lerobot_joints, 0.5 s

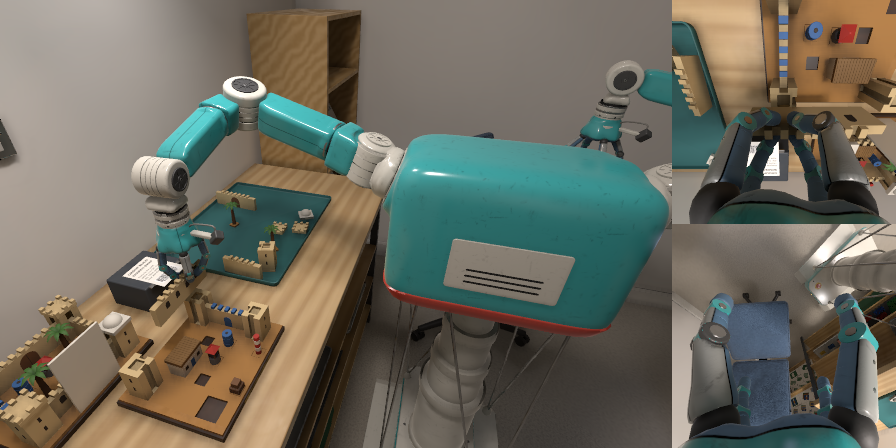R joints 94 75 -59 125 115 -98 -15, 344 -240 261, 0 0 -100, 0 100 0, 126, tips 0 -73 123, 72 0 123, 0 72 123, -72 0 123. L joints 93 97 101 107 75 78 41, -199 591 147, 0 -1 -100, -72 -69 0, 15, tips 0 14 123, 14 0 123, 0 -15 123, -15 0 123. Torso joints 372. Base. Camera -661 158 632, 81 22 -54, 27 -96 1
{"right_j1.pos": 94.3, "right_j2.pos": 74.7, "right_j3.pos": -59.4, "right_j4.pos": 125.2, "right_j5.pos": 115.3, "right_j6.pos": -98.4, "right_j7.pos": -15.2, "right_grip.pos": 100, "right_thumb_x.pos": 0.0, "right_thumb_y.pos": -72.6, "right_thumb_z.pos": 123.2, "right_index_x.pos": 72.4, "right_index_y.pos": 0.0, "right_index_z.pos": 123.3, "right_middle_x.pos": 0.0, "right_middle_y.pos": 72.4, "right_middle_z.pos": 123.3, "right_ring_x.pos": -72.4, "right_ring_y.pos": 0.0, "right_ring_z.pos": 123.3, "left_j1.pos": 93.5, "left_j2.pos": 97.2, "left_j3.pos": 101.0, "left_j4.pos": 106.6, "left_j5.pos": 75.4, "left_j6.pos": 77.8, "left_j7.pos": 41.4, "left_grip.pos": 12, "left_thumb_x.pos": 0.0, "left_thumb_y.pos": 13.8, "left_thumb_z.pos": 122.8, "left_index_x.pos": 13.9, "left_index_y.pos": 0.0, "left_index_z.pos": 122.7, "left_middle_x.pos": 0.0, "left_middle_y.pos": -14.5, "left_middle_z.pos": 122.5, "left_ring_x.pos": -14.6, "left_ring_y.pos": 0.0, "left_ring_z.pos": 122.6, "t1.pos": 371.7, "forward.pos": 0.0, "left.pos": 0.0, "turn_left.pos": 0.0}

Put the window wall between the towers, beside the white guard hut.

{"right_j1.pos": 94.3, "right_j2.pos": 74.7, "right_j3.pos": -59.4, "right_j4.pos": 125.2, "right_j5.pos": 115.2, "right_j6.pos": -98.4, "right_j7.pos": -15.2, "right_grip.pos": 100, "right_thumb_x.pos": 0.0, "right_thumb_y.pos": -72.5, "right_thumb_z.pos": 123.2, "right_index_x.pos": 72.3, "right_index_y.pos": 0.0, "right_index_z.pos": 123.3, "right_middle_x.pos": 0.0, "right_middle_y.pos": 72.3, "right_middle_z.pos": 123.3, "right_ring_x.pos": -72.3, "right_ring_y.pos": 0.0, "right_ring_z.pos": 123.3, "left_j1.pos": 94.0, "left_j2.pos": 107.6, "left_j3.pos": 102.0, "left_j4.pos": 98.1, "left_j5.pos": 74.1, "left_j6.pos": 75.2, "left_j7.pos": 40.3, "left_grip.pos": 0, "left_thumb_x.pos": 0.0, "left_thumb_y.pos": 3.5, "left_thumb_z.pos": 117.2, "left_index_x.pos": -1.2, "left_index_y.pos": 0.0, "left_index_z.pos": 114.1, "left_middle_x.pos": 0.0, "left_middle_y.pos": 0.4, "left_middle_z.pos": 114.1, "left_ring_x.pos": 0.4, "left_ring_y.pos": 0.0, "left_ring_z.pos": 114.1, "t1.pos": 371.7, "forward.pos": -0.1, "left.pos": 0.0, "turn_left.pos": 0.0}
